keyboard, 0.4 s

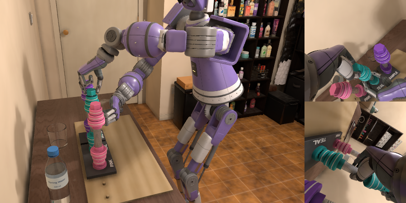R -214 519 919, -82 15 -55, 56 0 -83, 25, tips 15 26 125, 21 65 125, 4 66 125, -13 65 122. L -220 386 917, 1 100 0, 99 -1 14, 15, tips 16 -26 124, 15 -67 126, 6 -44 63, -10 -42 56. Base. Camera 677, 1 42 91, 100 -3 0

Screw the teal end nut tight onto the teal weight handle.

R> x2 thumb 0 -3 0 index 0 3 1 ring 0 1 1 L> s1 e37 x15
